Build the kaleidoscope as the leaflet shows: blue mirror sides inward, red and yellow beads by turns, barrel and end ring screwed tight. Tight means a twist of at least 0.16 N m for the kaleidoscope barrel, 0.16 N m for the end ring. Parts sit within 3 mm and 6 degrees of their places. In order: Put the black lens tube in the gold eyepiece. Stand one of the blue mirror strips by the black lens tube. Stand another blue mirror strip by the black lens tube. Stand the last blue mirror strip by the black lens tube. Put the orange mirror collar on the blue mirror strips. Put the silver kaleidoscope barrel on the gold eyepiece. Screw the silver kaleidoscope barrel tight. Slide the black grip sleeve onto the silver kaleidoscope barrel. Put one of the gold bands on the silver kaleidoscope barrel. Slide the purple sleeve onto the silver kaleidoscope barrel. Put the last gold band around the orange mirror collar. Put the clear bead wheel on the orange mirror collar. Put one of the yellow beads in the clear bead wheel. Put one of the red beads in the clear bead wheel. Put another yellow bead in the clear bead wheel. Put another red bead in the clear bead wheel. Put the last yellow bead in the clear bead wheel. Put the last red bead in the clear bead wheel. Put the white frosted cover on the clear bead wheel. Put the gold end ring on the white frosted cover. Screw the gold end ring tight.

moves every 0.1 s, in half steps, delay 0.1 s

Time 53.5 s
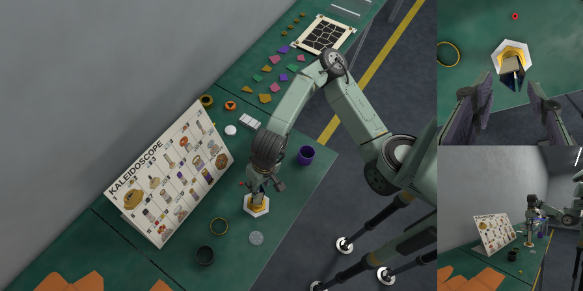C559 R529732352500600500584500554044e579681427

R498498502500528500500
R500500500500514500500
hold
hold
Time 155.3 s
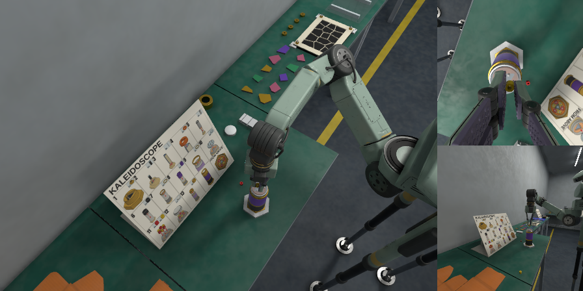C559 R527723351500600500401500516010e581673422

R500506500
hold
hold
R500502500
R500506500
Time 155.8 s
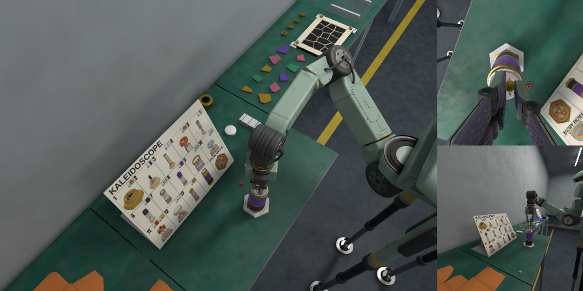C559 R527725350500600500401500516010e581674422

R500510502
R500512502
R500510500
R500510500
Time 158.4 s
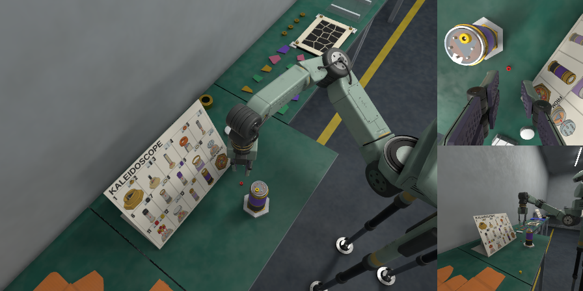C559 R514728368501600500400501509028e581679426

R504612526500478502500
R513610513500478500500
R517600509500482500500
R514576503500488502500
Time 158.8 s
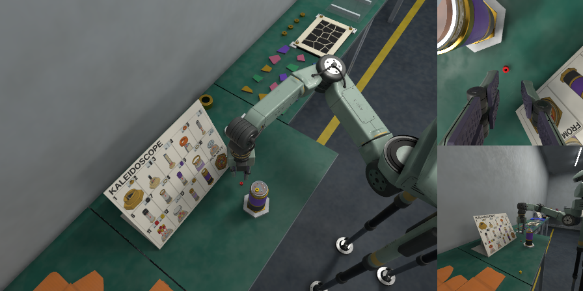C559 R515751373501600500400501494028e583691431

R510550501
R504522502500498500500
hold
hold
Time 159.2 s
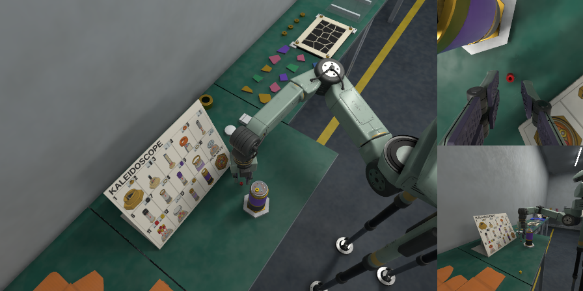C559 R516760373500600500401500490028e584697433

hold
R500506500
R500514500
R500524500
R498530500
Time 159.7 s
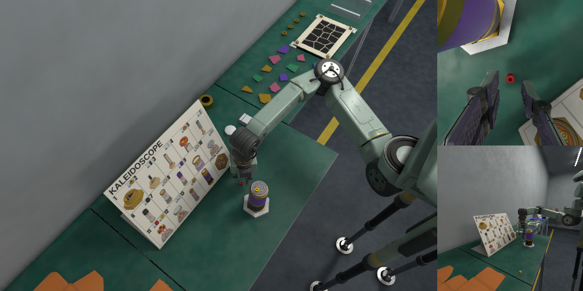C559 R516762374500600500401500490028e584698433

R498528500
R500518500
hold
R500502500
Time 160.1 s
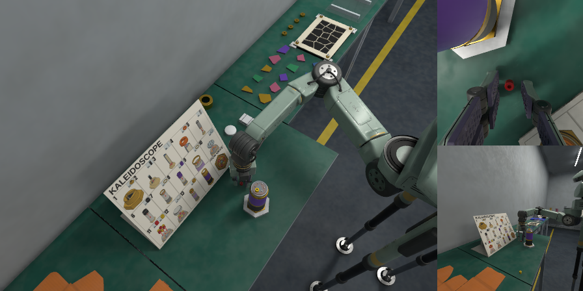C559 R516767373500600500401500490028e583700434

hold
R500500500500500500480
hold
hold
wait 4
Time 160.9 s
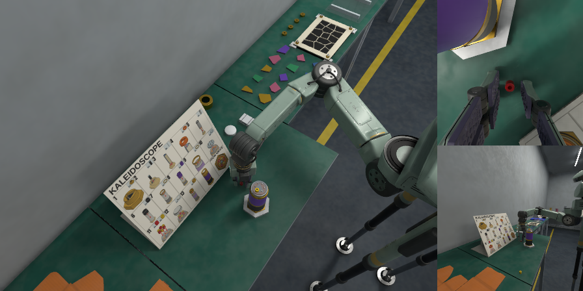C559 R516767373500600500401500490024e583700434

hold
R500502500
hold
hold
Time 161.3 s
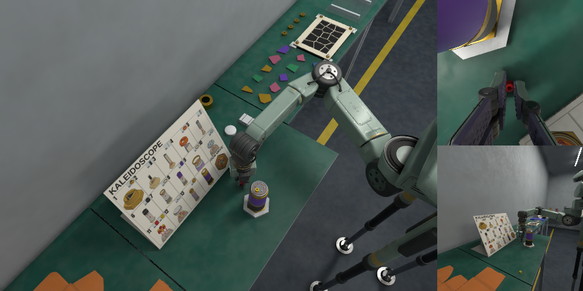C559 R516767373500600500401500490009e583700434

hold
R498488502
R496470504
R489444509e504478498
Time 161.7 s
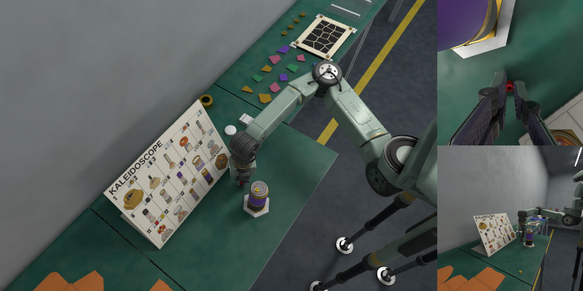C559 R516766374500600500401500490009e584700434

R483422513e500474494
R485402509
R492392501
R505388484
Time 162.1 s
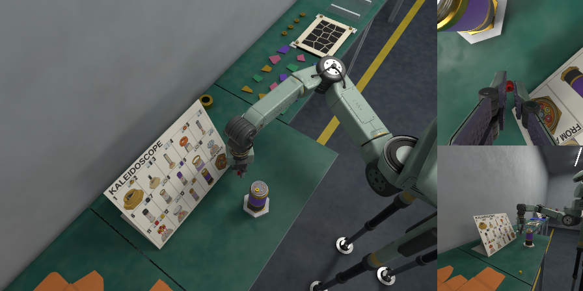C559 R513748376500600500401500490009e584694432

R518392467
R532406448
R543422433
R552444420e492462478
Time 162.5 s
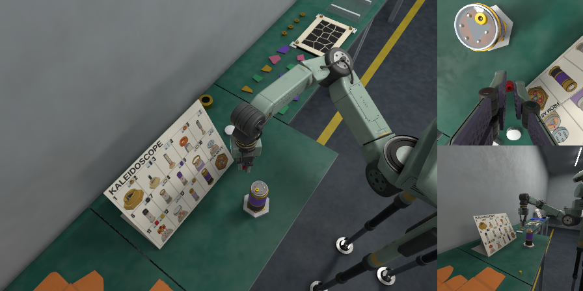C559 R518726368500600500401500490009e584681428

R556468416e488472479
R547494430e489482483
R534512447e489492489
R518524473e492502497
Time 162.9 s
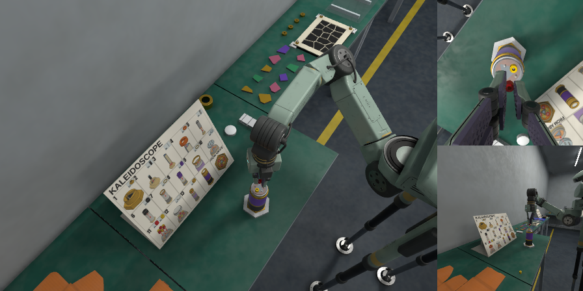C559 R530721351500600500401500490009e582674423

R505528492e494510502
R500520498
hold
hold
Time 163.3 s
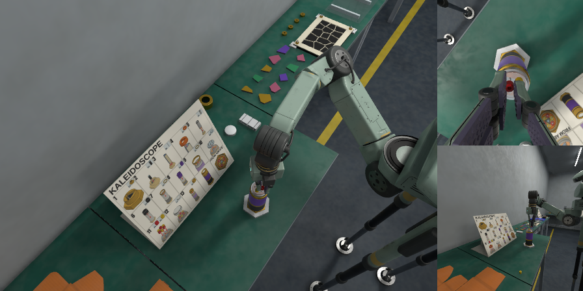C559 R530725350500600500401500490009e581675423

hold
R500502500
R500506500
R500510502
R500512502
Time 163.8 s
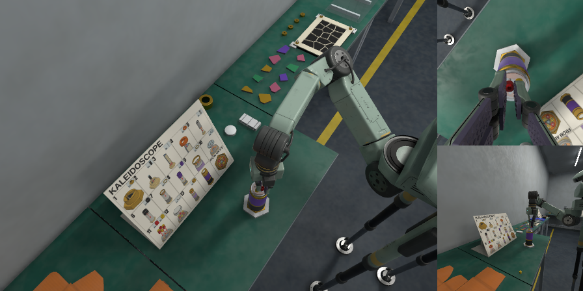C559 R530726350500600500401500490009e581676424

R500512500
R500512500
R498508500
hold
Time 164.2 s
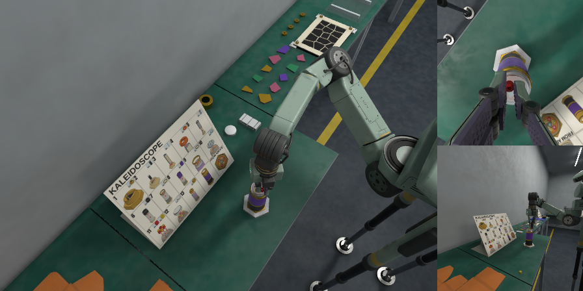C559 R530729350500600500401500490009e581677424

R500500500
hold
hold
R500500500500500502509
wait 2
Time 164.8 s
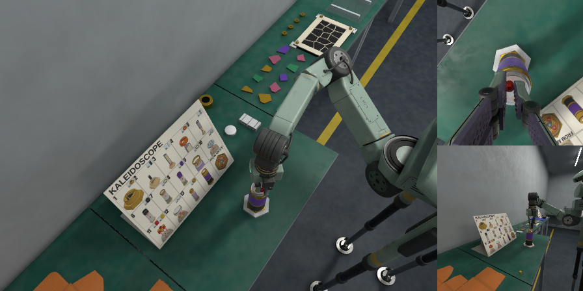C559 R530729350500600500401500490011e581677424

hold
hold
hold
R500486498
R495474490500500498510
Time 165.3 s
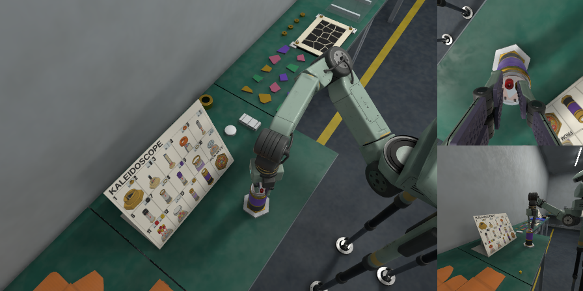C559 R530729350499600500401499490018e581677424

R483468465
R469476438500500500500e437500456
R456496415e412518442
R449518399e406514427
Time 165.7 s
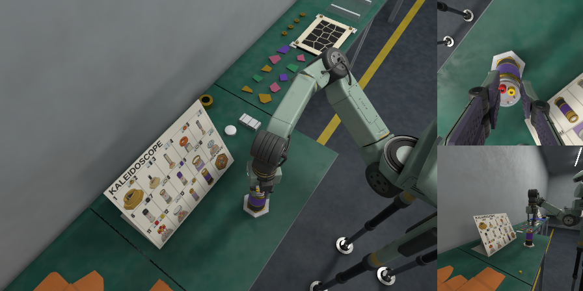C559 R527723343500600500401500490028e575675419

R446534398e416508420
R444546396e424512417
R445556404e432518417
R445560404e436526416
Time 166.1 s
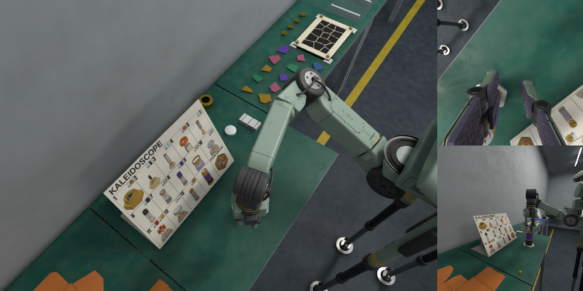C559 R516729321501600500401501490028e556677401

R447564406e442530416
R447566408e448536414
R447568412e454542415
R449568411
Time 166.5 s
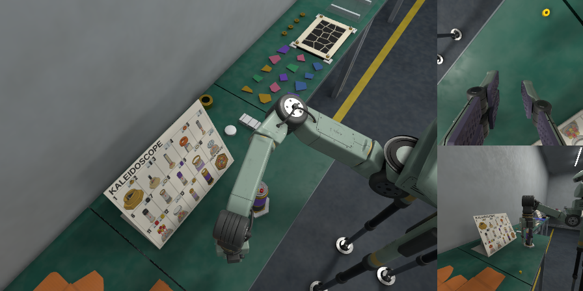C559 R505742301501600501401501490028e544684382

R454566415
R458560423e478530417
R468546442e487520437
R477530462
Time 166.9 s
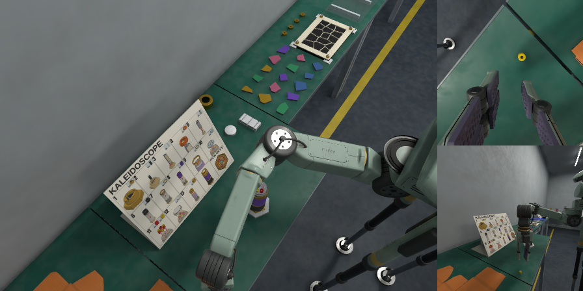C559 R496756283501600500401501490028e537692363

R489516483
hold
hold
hold
